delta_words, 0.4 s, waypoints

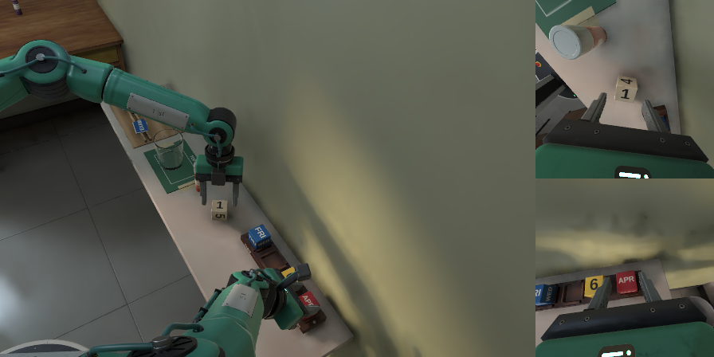R 133 812 407, 61 70 37, 52 -1 -85, 51. L -66 829 675, 0 98 -22, 100 0 0, 66. Camera 894, 5 74 67, 100 -7 0

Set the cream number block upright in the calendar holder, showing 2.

R left 1 up 14 near 2 tipaway 1 tipleft 1 L right 1 down 3 tipnear 2
